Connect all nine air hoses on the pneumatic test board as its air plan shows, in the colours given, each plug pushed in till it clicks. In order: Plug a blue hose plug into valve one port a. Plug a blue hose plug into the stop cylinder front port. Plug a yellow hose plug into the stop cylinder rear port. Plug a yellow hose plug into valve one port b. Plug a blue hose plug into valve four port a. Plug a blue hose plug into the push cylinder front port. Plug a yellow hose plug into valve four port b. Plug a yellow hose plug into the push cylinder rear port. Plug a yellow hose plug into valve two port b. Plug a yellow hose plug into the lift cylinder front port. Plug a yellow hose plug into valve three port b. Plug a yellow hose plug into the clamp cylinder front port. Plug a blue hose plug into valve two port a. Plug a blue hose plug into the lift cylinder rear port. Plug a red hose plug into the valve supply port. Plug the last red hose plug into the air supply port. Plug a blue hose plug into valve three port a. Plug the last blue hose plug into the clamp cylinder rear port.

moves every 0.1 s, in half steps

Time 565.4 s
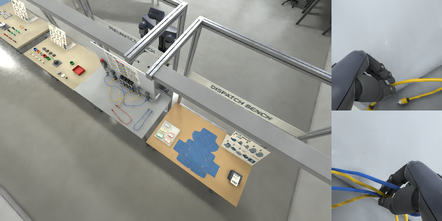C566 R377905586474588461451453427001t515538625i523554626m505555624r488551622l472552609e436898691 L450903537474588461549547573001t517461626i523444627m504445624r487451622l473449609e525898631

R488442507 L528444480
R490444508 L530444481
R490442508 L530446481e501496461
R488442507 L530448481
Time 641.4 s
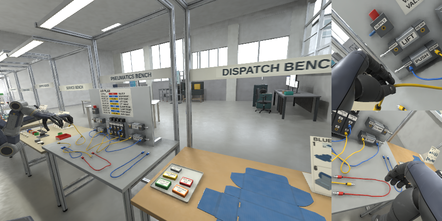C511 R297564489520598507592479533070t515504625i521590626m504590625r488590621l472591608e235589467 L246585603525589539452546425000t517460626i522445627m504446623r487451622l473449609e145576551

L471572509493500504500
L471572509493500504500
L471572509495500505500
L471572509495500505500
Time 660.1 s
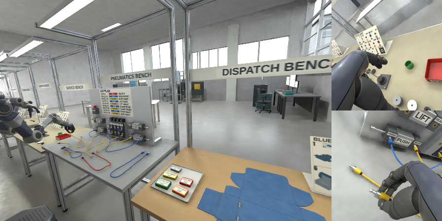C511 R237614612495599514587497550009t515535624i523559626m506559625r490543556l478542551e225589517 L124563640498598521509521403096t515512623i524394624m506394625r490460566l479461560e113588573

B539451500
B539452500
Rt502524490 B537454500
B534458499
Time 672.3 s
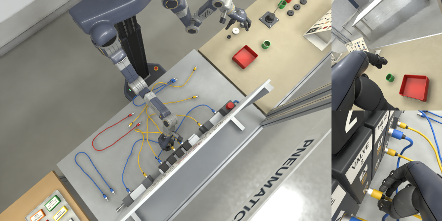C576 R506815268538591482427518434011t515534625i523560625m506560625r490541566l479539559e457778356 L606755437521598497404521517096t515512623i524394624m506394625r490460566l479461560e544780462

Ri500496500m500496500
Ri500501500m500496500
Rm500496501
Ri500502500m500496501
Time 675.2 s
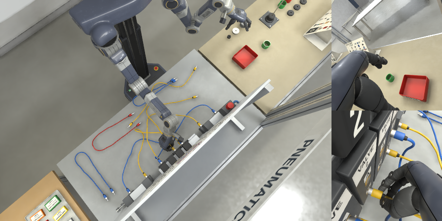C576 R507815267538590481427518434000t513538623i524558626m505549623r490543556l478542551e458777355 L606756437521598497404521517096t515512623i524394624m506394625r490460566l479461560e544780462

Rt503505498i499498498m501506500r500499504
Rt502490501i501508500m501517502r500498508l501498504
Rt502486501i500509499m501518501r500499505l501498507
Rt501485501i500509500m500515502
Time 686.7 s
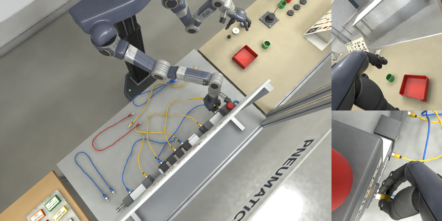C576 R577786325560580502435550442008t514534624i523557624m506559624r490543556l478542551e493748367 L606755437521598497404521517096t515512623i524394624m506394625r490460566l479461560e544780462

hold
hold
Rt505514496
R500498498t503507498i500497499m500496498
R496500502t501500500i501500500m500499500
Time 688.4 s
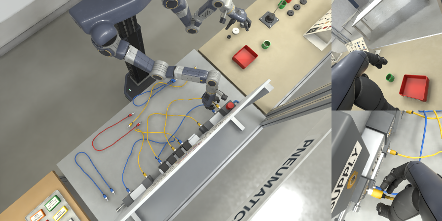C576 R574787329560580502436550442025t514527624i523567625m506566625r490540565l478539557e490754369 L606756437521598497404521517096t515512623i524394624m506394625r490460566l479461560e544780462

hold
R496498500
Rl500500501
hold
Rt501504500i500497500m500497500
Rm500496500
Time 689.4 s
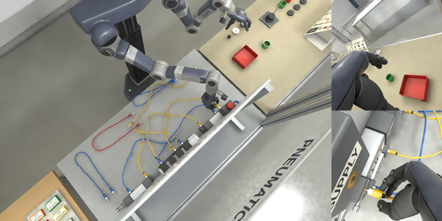C576 R574787329560580502436550442013t515533624i523562625m506560625r490540566l478539559e490754369 L606756437521598497404521517096t515512623i524394624m506394625r490460566l479461560e544780462

Rt500504500i500496500m500496500
Rt500504500m500496500
R496498500t500502500i500501500m500496500
Rt500499500m500496500
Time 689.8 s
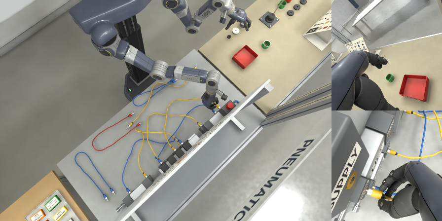C576 R574787329560580502436550442009t515535625i524561625m507556625r490540566l478539559e490754369 L606756437521598497404521517096t515512623i524394624m506394625r490460566l479461560e544780462

Rm500495500
Rm500495500
Rm500494500
Rm500494499
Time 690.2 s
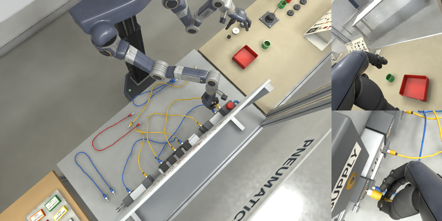C576 R574787329560580502436550442009t515533625i524562625m507552626r490540566l478539559e490754369 L606756437521598497404521517096t515512623i524394624m506394625r490460566l479461560e544780462

Rt501503499m500498499
Rt501513497i499495499m499495497r500500498l500500499
R498498500t502518494i499493498m498492495r500500497l501500497
R498496498
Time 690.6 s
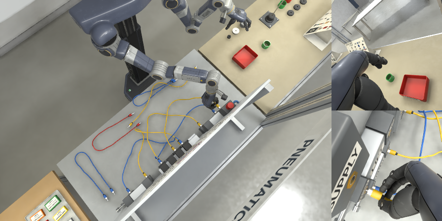C576 R574787329560580502436550442006t514535624i523559625m506552626r490540565l478539558e490754369 L606756437521598497404521517096t515512623i524394624m506394625r490460566l479461560e544780462

R500494494t502518494i499495498m499490495r500500497l501501497
R504494490t502516495i500496499m500491496r500500497l501501498
R508494484t503519493i499495498m500490495l501501498
R512496480t503522492i499493498m499488494r500500497l500500498
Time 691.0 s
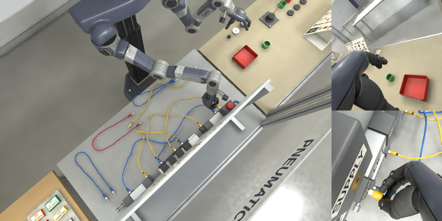C576 R575787328560580502435550442005t514535624i523558624m506552625r490540561l479540555e491752368 L606755438521598496404521517096t515512623i524394624m506394625r490460566l479461560e544780462

R516496478t504525490i499492497m499487493l500500498
R514496480t504528488i499490496m499486492r500501497l500500498
Rt505531486i499489495m500484491r500501497l500501498
R508496484t506532485i498488495
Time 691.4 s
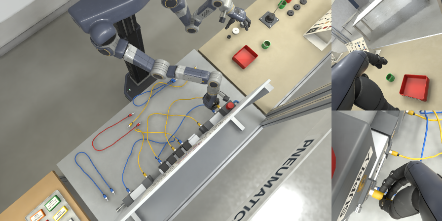C576 R576787327559580503435550442004t513536624i523558624m505552625r490541558l479541552e492750367 L606755438521598496404521517096t515512623i524394624m506394625r490460566l479461560e544780462

Rr500501498l500501499
R508496486l500501499
R502496492r500501499
R494496500
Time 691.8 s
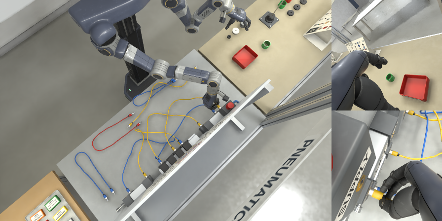C576 R575786327560580502436550442004t513536624i522558624m505552625r490542556l478542551e492751368 L606755438521598497404521517096t515512623i524394624m506394625r490460566l479461560e544780462

R490496506
R488496508r499501499
Rm499483490
hold
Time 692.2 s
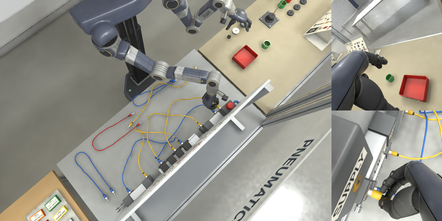C576 R575786327561579502436550442004t514536624i522558624m506552626r490543556l478542551e490754369 L607756437520598497404521517096t515512623i524394624m506394625r490460566l479461560e544780462

Rr500501500
R492498506
Rt504531486m497483491
Rt503522491i500493497m498490494r500499502l500499501
Rt501504498i501503500m500505499r500499504l501499503
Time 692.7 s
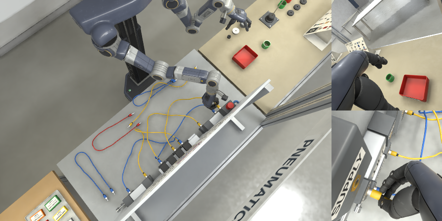C576 R575786328561579501436550442004t515536624i523558624m507552626r490543556l478542551e490754369 L606756437521598497404521517096t515512623i524394624m506394625r490460566l479461560e544780462

Rt500491500i501509501m499511499r500496507l501498507
Rt500488501i500510502m499515500r500498508l501499505
Rt500487501i500508501m499514500l500499502
Rt500495500i500503500m500507500l500500502
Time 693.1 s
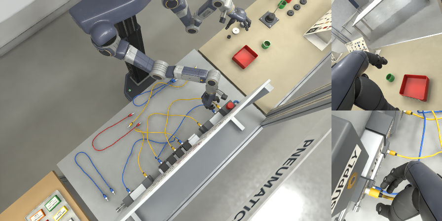C576 R574786329561580502436550442029t515525625i524569625m506569625r490540565l478540557e490754369 L606755438521598497404521517096t515512623i524394624m506394625r490460566l479461560e544780462

Rm500501500
R494496498t500501500i500499500r500500501
R478478502l500500501
R462462508500498500500
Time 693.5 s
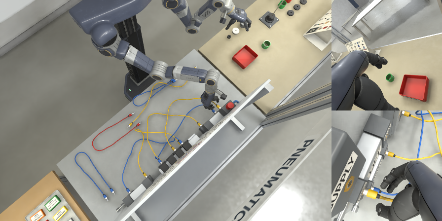C576 R571783329560580502436550442028t515525624i524568625m506568625r490540566l478540559e489755369 L606756437520598497404521517096t515512623i524394624m506394625r490460566l479461560e544780462

R454458518498488502500
R456468526496476506500l501499501
R470486530496470510500
R484502532496466510500
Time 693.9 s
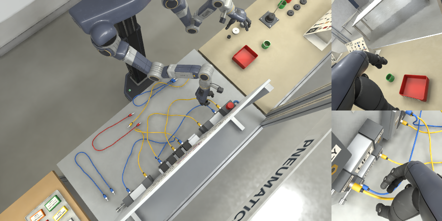C576 R564778334556582509443546432027t515525624i524568625m506568625r490540566l479539559e486761370 L606755437521598497404521517096t515512623i524394624m506394625r490460566l479461560e544780462

R492508534496464508500
R490508536494464508500
R488506540492466508500
R486504542492466508500
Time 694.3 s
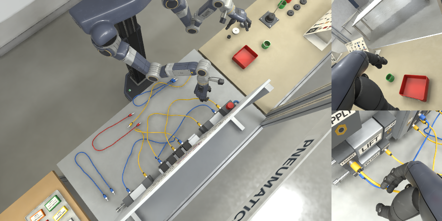C576 R562780343546587520463539415027t515525624i524568625m506568625r490540566l479539560e483765371 L606756437521598497404521517096t515512623i524394624m506394625r490460566l479461560e544780462

R488502544494464508500
R488500544492464508500
R486500546492466506500e488512500
R486500548492466506500e488514500
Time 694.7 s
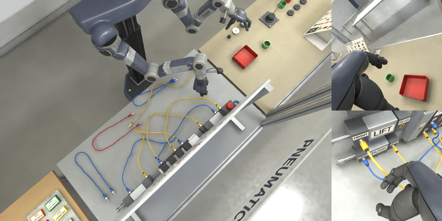C576 R559781354535590525485532406027t515525624i524568625m506568625r490540566l479539560e480768372 L606756437521598497404521517096t515512623i524394624m506394625r490460566l479461560e544780462

R486498548490466506500e490512504
R486498550490464504500
R486498550492464504500
R486498550490466504500
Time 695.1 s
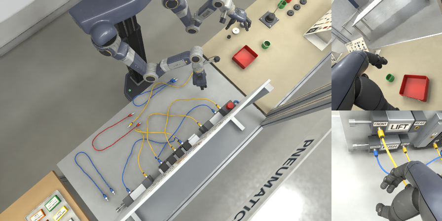C576 R557781365524593526510525404027t515525624i524568625m506568625r490540566l479539560e477771374 L606755437521598497404521517096t515512623i524394624m506394625r490460566l479461560e544780462

R486498550490466502500
R486498550490466502500
R484498550490466502500
R484498552490464500500
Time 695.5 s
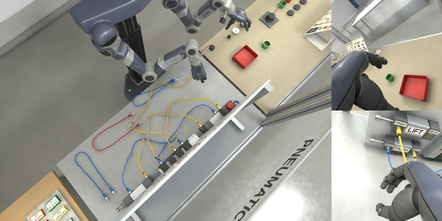C576 R554781376516596524535517408027t515525624i524568625m506568625r490540566l479539560e475774375 L606756437521598497404521517096t515512623i524394624m506394625r490460566l479461560e544780462

R486504552490464500500
R486510550490466500500
R486520548490466500500
R486530546488466498500
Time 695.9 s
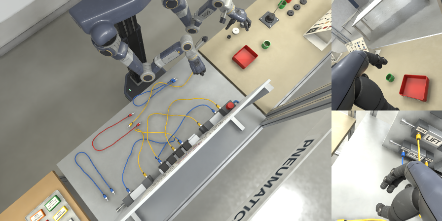C576 R551784386510598519558510419027t515525624i524568625m506568625r490540566l479539560e471777377 L606756437521598497404521517096t515512623i524394624m506394625r490460566l479461560e544780462

R486546542488466496500
R486560540490466496500
R486574540490466496500
R486584538490466494500
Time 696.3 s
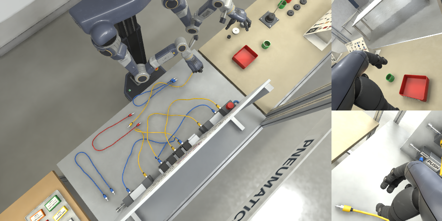C576 R549799395509599513577502437027t515525624i524568625m506568625r490540566l479539560e461783378 L606756437521598497404521517096t515512623i524394624m506394625r490460566l479461560e544780462

R488584534492468494500
R490572530494472496500
R492542518496482496500
R494514506
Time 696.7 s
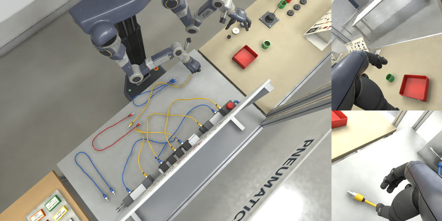C576 R547812400509599510587497451027t515525624i524568625m506568625r490540566l479539560e451787379 L606755437521598497404521517096t515512623i524394624m506394625r490460566l479461560e544780462

hold
R498498500
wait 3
R500498498
hold
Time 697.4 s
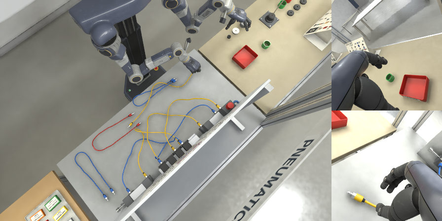C576 R548811400510599511587497451027t515525624i524568625m506568625r490540566l479539560e450787379 L606756437521598497404521517096t515512623i524394624m506394625r490460566l479461560e544780462

hold
hold
R506522516
R516546532500498500500
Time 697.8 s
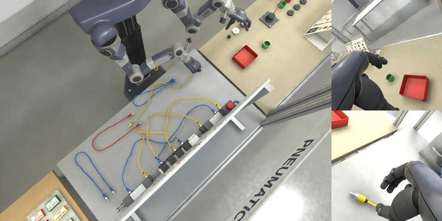C576 R549815402509599511587497451027t515525624i524568625m506568625r490540566l479539560e451787379 L606755437521598497404521517096t515512623i524394624m506394625r490460566l479461560e544780462

R520556536500496500500
R518554530
R510548518500498500500
R502538508
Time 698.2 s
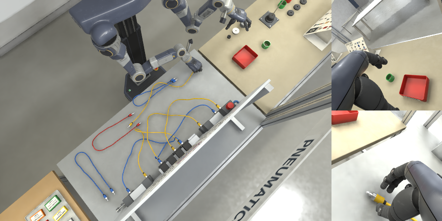C576 R553826408509599511588498453027t515525624i524568625m506568625r490540566l479539560e454786380 L606756437521598497404521517096t515512623i524394624m506394625r490460566l479461560e544780462

R498528502
R496520502
R496510500
R498502500
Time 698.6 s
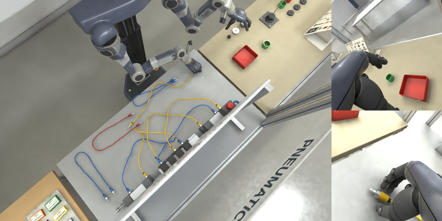C576 R553830408509599511588497453027t515525624i524568625m506568625r490540566l479539560e453786380 L606755437521598497404521517096t515512623i524394624m506394625r490460566l479461560e544780462

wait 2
Rt500505500i500495500m500495500
hold
Rt500505500i500495500
Rt500504500i500495500m500495500
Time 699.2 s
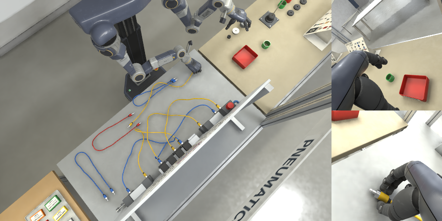C576 R553830408509599511588497453018t515530624i524563625m506563625r490540566l479539560e453786380 L606756437521598497404521517096t515512623i524394624m506394625r490460566l479461560e544780462

Rt500504500i500495500
Rt500504500i500495500m500496500
Rm500496500
R496492498t500500499i500500499m500495501
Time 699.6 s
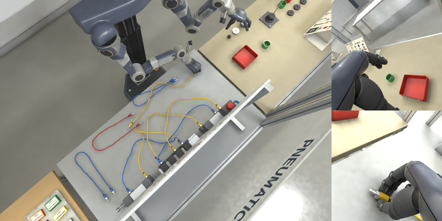C576 R553830408509599511588497453012t515532625i524559626m506560625r490540566l479539560e453786380 L606756437521598497404521517096t515512623i524394624m506394625r490460566l479461560e544780462

R494478496t500507498i499496499m500498499r500500499
R494456492t501517494i498492497m500495496r500500497l500501498
R490436486t502526490i498488496m499491494l501500497
R490442486t503526490i498487495m499489494r500500497
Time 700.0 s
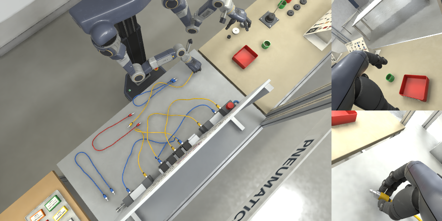C576 R552824407509599511588497453010t515533624i523558625m507559625r490540565l479539558e453786380 L606756437521598497404521517096t515512623i524394624m506394625r490460566l479461560e544780462

R494470494r500500497l501500497
Rr500500497
Rr500500497l500500498
Rr500500497l500500498
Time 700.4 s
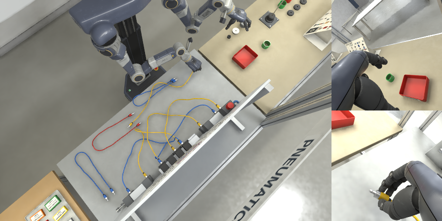C576 R551818405509599511588497453009t515534624i524558625m506559625r490540561l479539555e453786380 L606756437521598497404521517096t515512623i524394624m506394625r490460566l479461560e544780462

R498484490502506500500
R500456470504518504500r500501497l500501498
R502436454508528506500e534484486
R502428446510530506500
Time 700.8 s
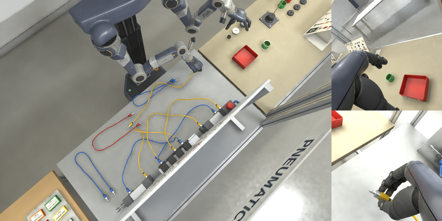C576 R552810400508599513582501442009t515534624i524558625m506559625r490540558l479540553e457785378 L606755437521598497404521517096t515512623i524394624m506394625r490460566l479461560e544780462

R498428440510532506500t504524490r500501499l500501499
R492430436510532504500
R486438428508532502500
R482448420508532500500r499501499l500501499
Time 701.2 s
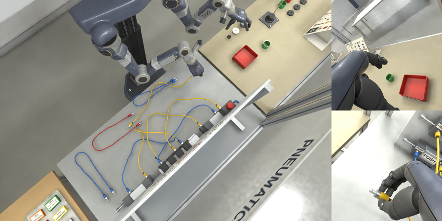C576 R551795386509598519565508425009t515535624i524558625m506559625r490541557l478541552e462782376 L606756437521598497404521517096t515512623i524394624m506394625r490460566l479461560e544780462

R478456416508532496500
R472464414506530494500
R467468412504528492500r500502499
R467468412502528492500
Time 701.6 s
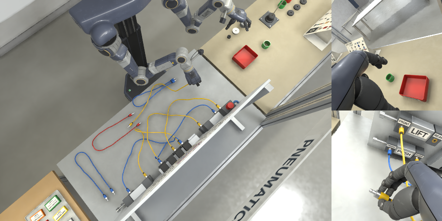C576 R546787367519596521547510412009t515535624i524558625m506559625r490542556l478542551e461782372 L606756437521598497404521517096t515512623i524394624m506394625r490460566l479461560e544780462

R467470412502530494500
R466474414504530494500
R460480414504530494500
R454488414502532494500
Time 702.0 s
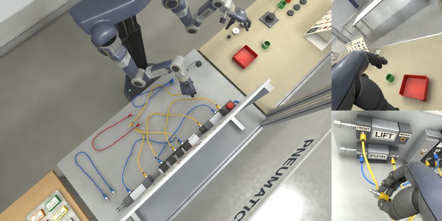C576 R540782350527595519529511405009t515535624i524558625m506559625r490543556l478542551e459782370 L606756437521598497404521517096t515512623i524394624m506394625r490460566l479461560e544780462

R448496418502534496500
R444504422502534496500
R440510424502534498500
R438512426504534498500
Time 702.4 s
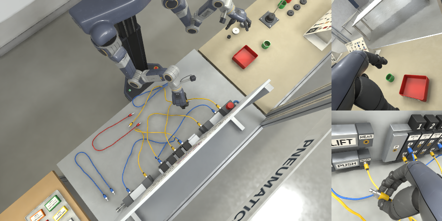C576 R527782330534593512501512401009t515535624i524558625m506559625r490543556l478542551e454784369 L606756437521598497404521517096t515512623i524394624m506394625r490460566l479461560e544780462

R438512426504534498500
R440512426502534498500
R440514424502534498500
R438514426502534498500
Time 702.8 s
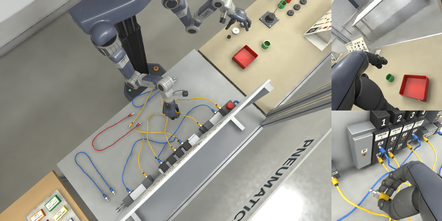C576 R514785313539592505476515404009t515534624i524558625m506559625r490543556l478542551e450785368 L606756437521598497404521517096t515512623i524394624m506394625r490460566l479461560e544780462

R440516426502534498500
R442520426500532498500
R448524424498530498500
R452532424496530500500
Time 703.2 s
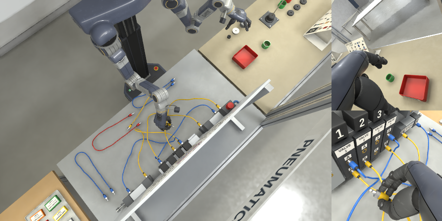C576 R502790296540591496454517413009t515534624i524558625m506559625r490543556l478542551e449785366 L606755437521598497404521517096t515512623i524394624m506394625r490460566l479461560e544780462

R456536426496530500500
R460542428494528502500e494496482
R464546426492526504500
R468548426492526504500
